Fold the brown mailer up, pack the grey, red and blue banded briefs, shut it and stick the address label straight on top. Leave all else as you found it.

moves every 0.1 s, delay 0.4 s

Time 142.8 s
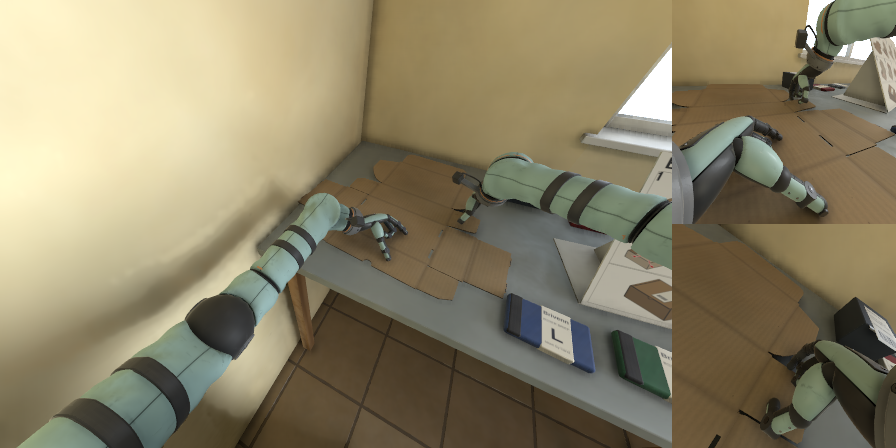C545 R587612368475597496560519578029t513511591i513569591m505537562e611551283 L540613345565563457442506419062t520512603i513413604m505463562e462587281 E497530

Lt473480500
R498499499
R497497499501499500500
R497495499 Lt473480501
hold
R498499499500500499500 Lt474480501i494514502
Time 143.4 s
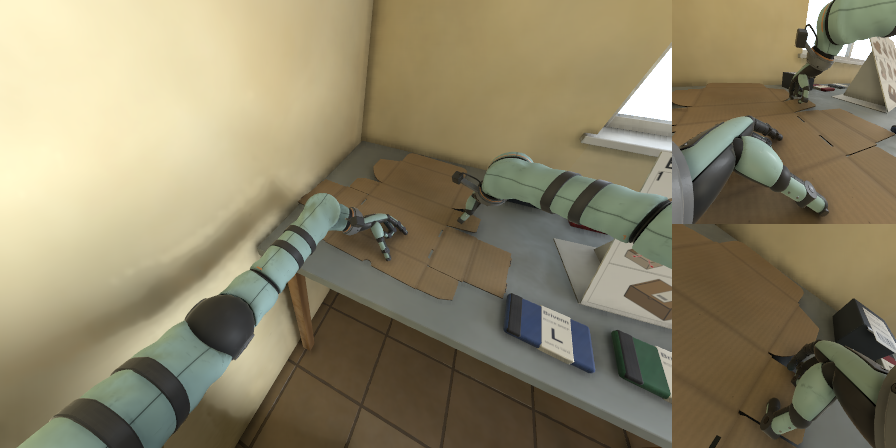C545 R587612368476597497560518578028t513511591i513568591m505537562e611551283 L539613345565563458441506419062t521512603i513413604m505463562e462587281 E497530

Ri501489498 Lt475480501
Lt473480501
Lt472480500
hold
R497498499501500500500 Lt471480500
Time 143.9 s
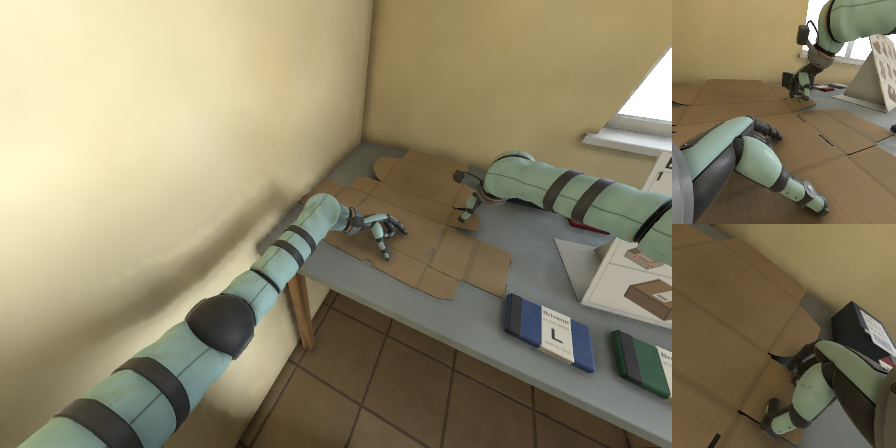C545 R587611368477597498560516578028t513511591i513568591m505537562e611550282 L539613345565563458441506419062t521512603i513413604m505463562e462587281 E497530

R496494498502500499500 Lt472479500
R496494498e500494500
R497497499 Lt472479500
hold
hold
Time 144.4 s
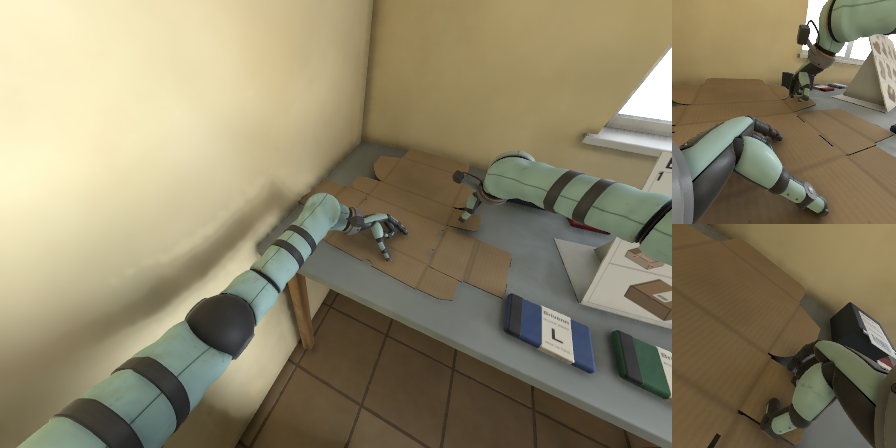C545 R587610368477597499560515578028t513511591i513568592m505537562e612550282 L539613345565563457441506419062t520513603i513413604m505463562e462587281 E497530

Ri501490497
hold
R497498499501500499500
R497496498
R497495497501500499500 Lt472478500
R496495497501500499500
hold
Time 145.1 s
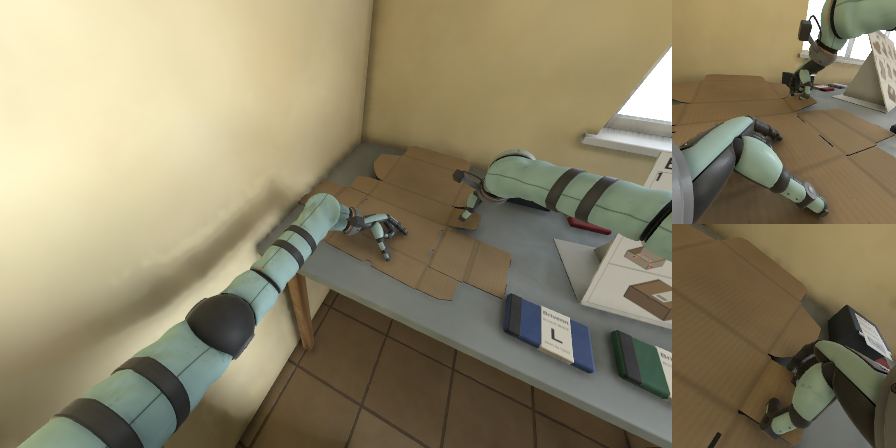C545 R587609368478597499560514579028t513511591i513568592m505537562e612549282 L540613345565563457441506419062t520513603i513413604m505463562e462587281 E497530

hold
Ri501490496
hold
Lt473477500
hold
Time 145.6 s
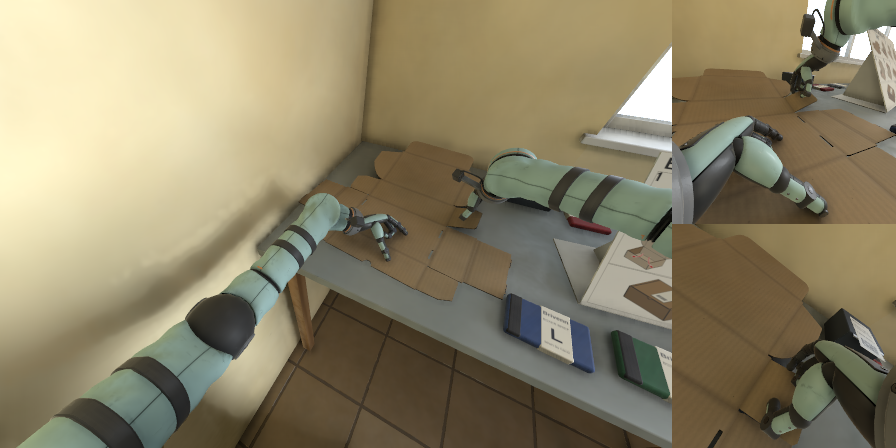C545 R587607367479598501560511579028t513511591i513568592m505537562e613548281 L540613345565563457441506419062t520513603i513413604m505463562e463587281 E497530

R497499499501500500500
R497497498501500499500
R496495497501500499500i501491498
R496495497501500499500 Lt474477501
R496496497501500499500
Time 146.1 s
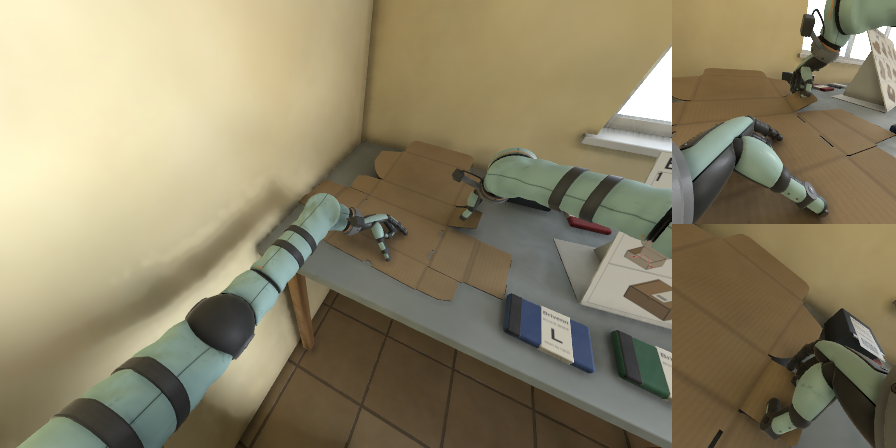C545 R587607367479598501560512579028t513511591i513567591m505537562e613548281 L540613345565563457441506419062t520513603i513413604m505463562e463587281 E497530

hold
Lt475477501
hold
hold
Lt475477501
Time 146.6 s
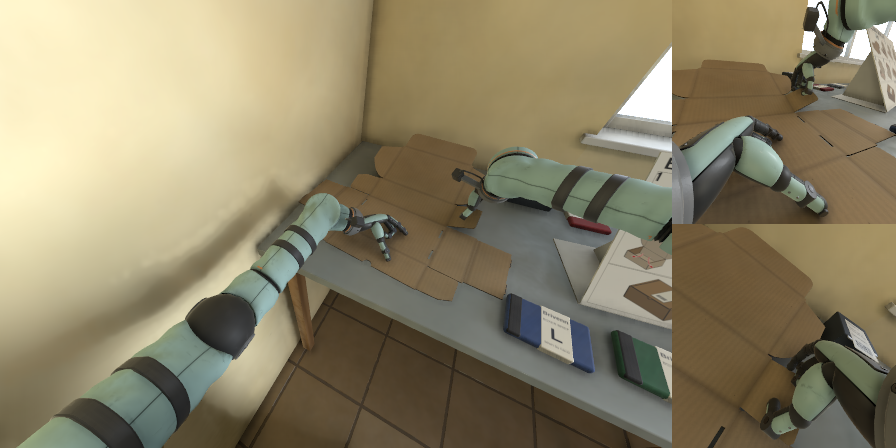C545 R586605366481598504561508579028t513511591i513567591m505537562e614546280 L540613345565563457441506419062t520513603i513413604m505463562e463587281 E497530

R498500499i501491499
R497498498501500499500
R496497496
R496496496501500499500 Lt476477501
R496497497501500499500
Li494514502
R497501499
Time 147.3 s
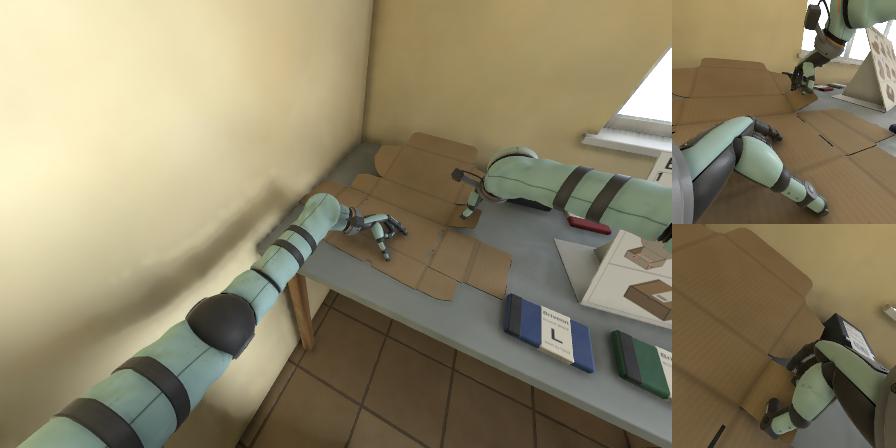C545 R586604365482598505561507579028t513511591i513568592m505537562e614546280 L540613345565563457441506420062t521512603i513413604m505463562e463587281 E497530

Lt476477502
Ri501490497 Lt477477502
Lt477478502
Lt476478502
R496499498500500500500 Lt475477501
R495498496501500500500
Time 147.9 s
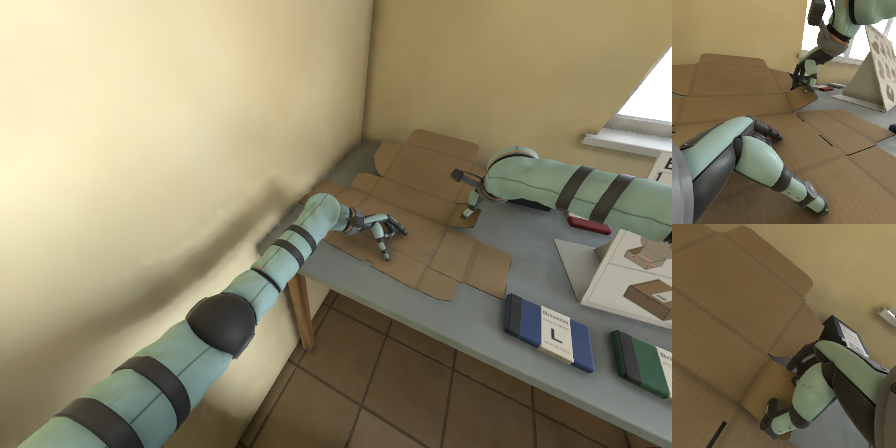C545 R585603365484598507561505579028t513511591i513568592m505537562e615545279 L540613345565563457441506420062t521512603i513413604m505463562e463587282 E497530

R495497495501500499500 Lt473477501
R495498495501500499500
R496499497
R497501499500500500500 Lt473477500
Ri500492499 Lt472477500i493514501
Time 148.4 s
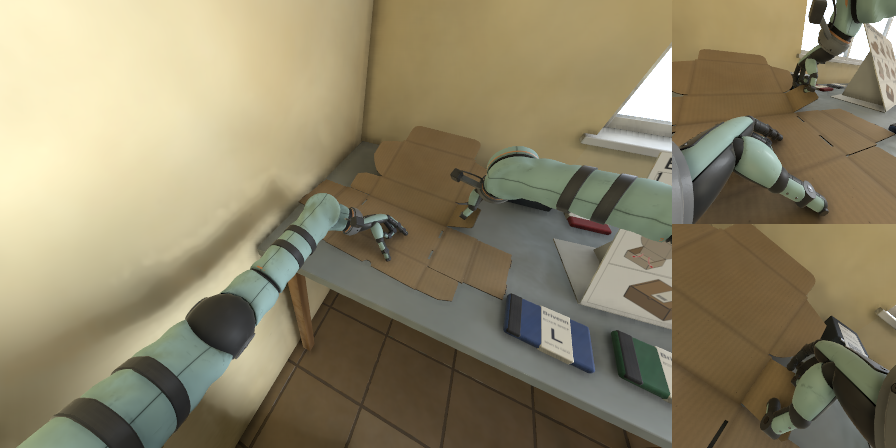C545 R585602364484598508561504579028t513511591i513567591m505537562e615545279 L539613345565563457441506420062t521512603i513413604m505463562e463587282 E497530

hold
R497501499 Lt471477500
R496500497500500500500 Li494514502
R495499496i500492499 Lt471476499
R494499495501500499500i500493499
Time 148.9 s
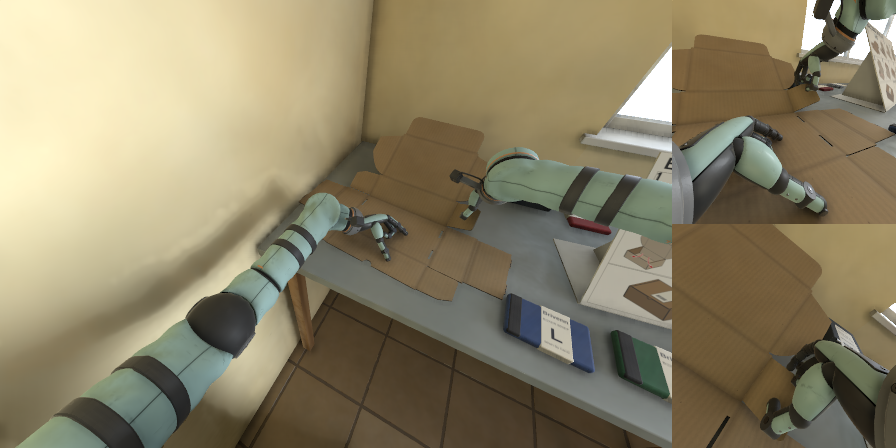C545 R584601363485598509561502579028t513511591i513566591m505537562e616544278 L540613345564563457441506420062t520512603i513413604m505463562e463586282 E497530

R494499494 Lt470476499
hold
R497502499 Lt471476499
hold
Lt471477499
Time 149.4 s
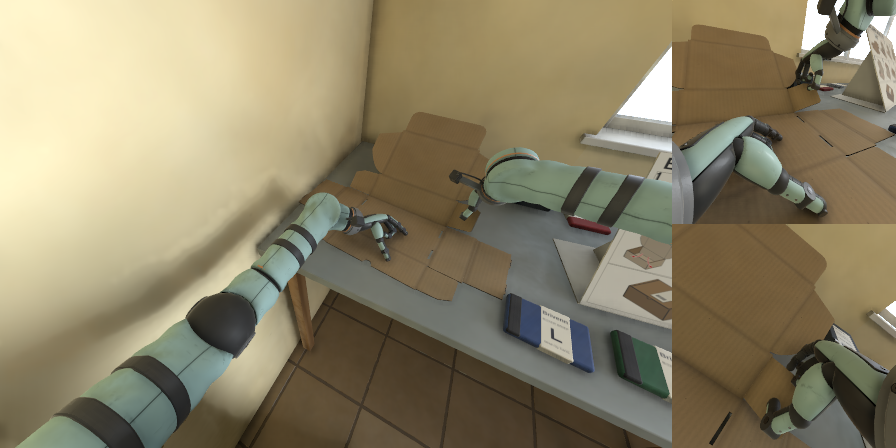C545 R583600361486598511561500579028t513511591i513567591m505537562e617543278 L540613345564563457441505420062t519512603i513413604m505463562e463586282 E497530

Ri500493500 Lt472477499
hold
R501506504498500501500i500494500 Lt471477499i495514502
R505509510497500502500
R506512513496500503500
R506514513495499504500 Lt472478499
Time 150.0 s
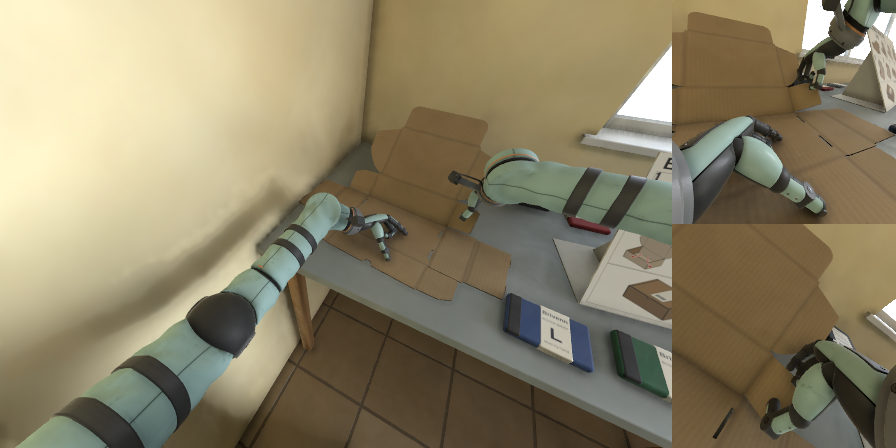C545 R582599361486598512561499579028t513511591i513567591m505537562e617543277 L540613345564563457441505419062t519512603i512413604m505463562e463586282 E497530

R506512513495499504500
R506508514495500504500i500494499 Lt473478500
R504504511
R502502505499500501500i499501500 L499515498
Ri499505500 Lt474478500
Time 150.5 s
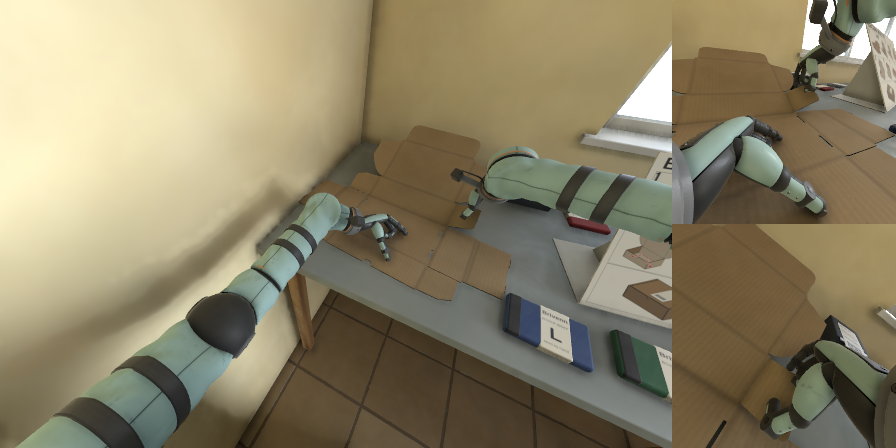C545 R585603365483598506561506579028t513511591i513567592m505537562e615546280 L540613345565563457441505419062t519512603i512413604m505463562e463586282 E497530

R500500501i499505500
hold
hold
Ri500501500
R503500501502500502500t500502500i500500501 Lt475479501i495514502
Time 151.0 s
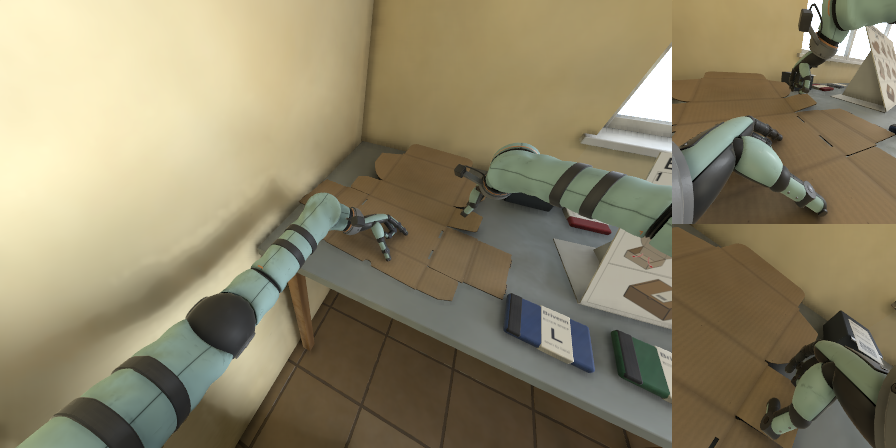C545 R587605369479598501560512579026t513511591i513564591m505537562e612548282 L540613345564563457441506420062t520512603i513413604m505463562e463587282 E497530

R514499499507500508500t500504500i500496500m500500499
R525499497511499513500t500503500i500497500m500500501 Lt476479501
R530501501513499513500t500505499i501495498m500500499
R531504508513499511500t500498500i500499500m500500501 Lt476480501
R530508516511499507500t500502500i500497500
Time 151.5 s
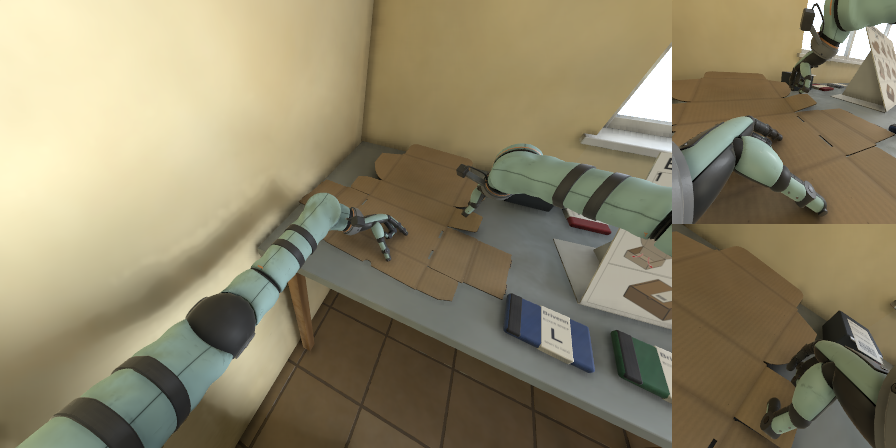C545 R589605369476597504560511579027t513512591i513567592m505537562e613548281 L540613345565563457441506420062t520512603i513413604m505463562e463586282 E497530

R526514521510498505500i500496501
R515520523511497507500t501503500 Lt475480501
R506521520511498508500t501503500
R502514511507499504500i500497499m500500499
R501505504503500501500t500507498i501493497m500500497 Lt474479501
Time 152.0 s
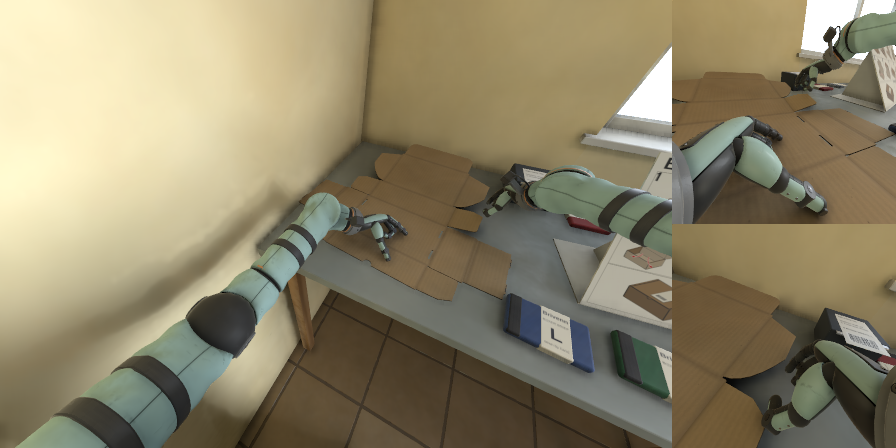C545 R604607373457587523556505582021t513515590i514562591m505536563e622551272 L539613345564563457441506420061t520512603i513413604m505463562e463586282 E497530

Rt500501500i500501500m500500499 Lt473479500
Rm500500501
Ri499504502
R499501501 Lt472479500
hold
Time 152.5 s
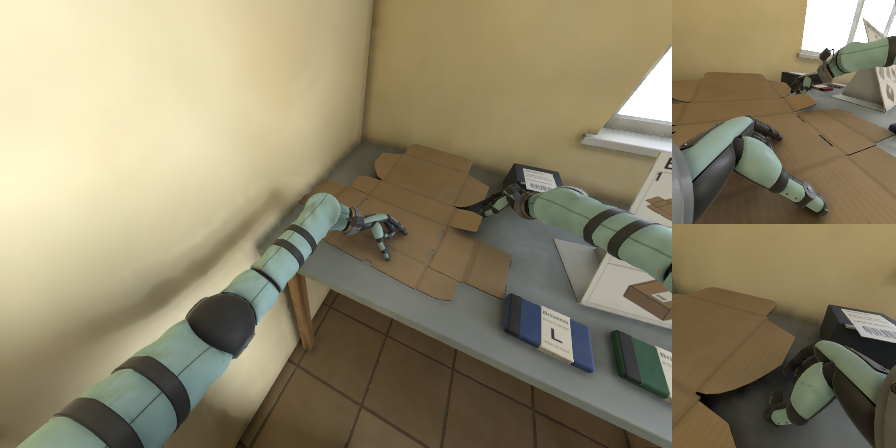C545 R606613380449580532554500584012t514521590i515555590m505537561e619561275 L540613345564563457441506420061t520512603i513413604m505463562e463587282 E497530

R499501500
hold
R499501501 Lt471479499
hold
Lt470478499
L500509497
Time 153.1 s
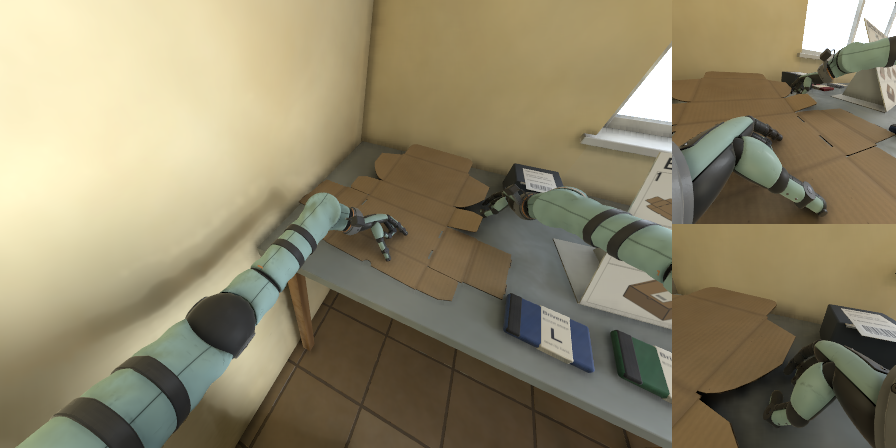C545 R606613380449580533554500584016t514520590i514559592m505536563e619561275 L540613345565563457441505420062t519512603i513413604m505463562e463586282 E497530

L502501496503500501500e492507498
Re499497502 L499499492i497513502e486512497
L493501487t476480498e483518493
L491504484i500492499
L491509483t480490497i501487498
L493512486t482498496i502489498
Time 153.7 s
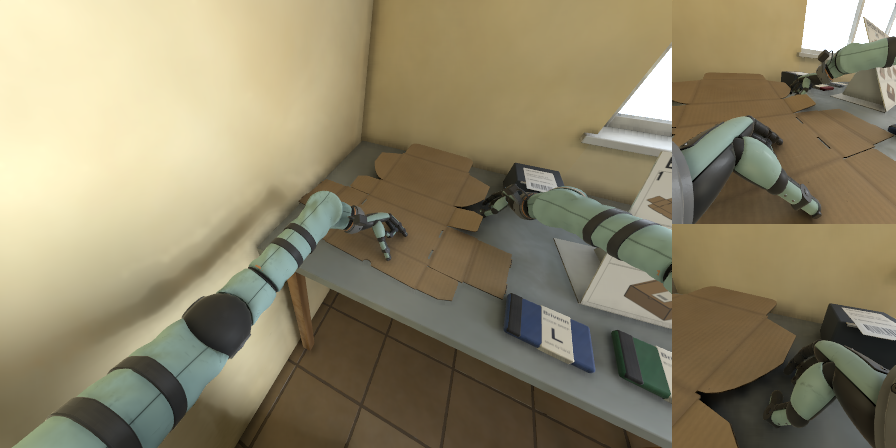C545 R606613380449580532554500584016t514520590i514559592m505536563e619561274 L540611343564565457441505419055t512510603i509422606m505463562e461587281 E497530

Lt483506495i503494498
Lt484513495i502497499
L502511496502500499500t483516495
Lt482516495
Lt483518495
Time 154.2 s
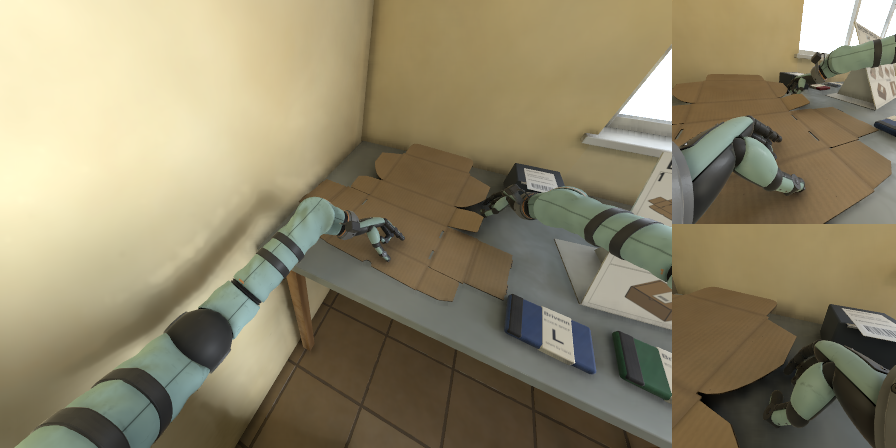C545 R606613379449580532554500584016t514520590i514559592m505536563e619560274 L536610338563565458441505419035t509485606i511413604m505463562e453594278 E497530

L501509495t485519495
Lt485520495
Lt488521495
L500508496t488521494
Lt489517495
